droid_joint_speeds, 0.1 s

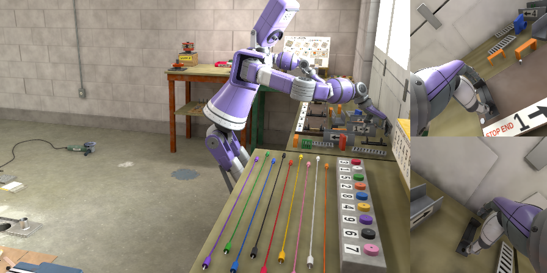R joints 104 39 -88 83 55 -59 50, 647 -174 946, 0 0 -100, 100 4 0, 83, tips 16 -3 124, 24 95 126, 7 96 125, -10 40 66. L joints 119 109 -103 110 85 -46 2, 375 501 967, 0 -2 -100, -100 -1 0, 63, tips 15 -7 124, 24 -85 126, 6 -85 125, -10 -43 55. Torso joints 448. Base. Camera 398 -2095 1499, -27 91 -31, 96 29 0

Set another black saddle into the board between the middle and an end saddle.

[-0.12, 0.00, -0.01, -0.02, -0.10, 0.09, 0.05, 0.17, -0.011, 0.045, 0.000, 0.000, -0.022, 0.000, 0.000, -0.026, 0.000, 0.000, 0.000, 0.000, -0.05, 0.01, -0.07, 0.02, -0.04, 0.12, 0.02, 0.49, 0.000, 0.000, 0.000, 0.000, 0.000, 0.000, 0.000, 0.000, 0.000, 0.000, 0.000, 0.000, 0.000, 0.000, 0.000, 0.00]
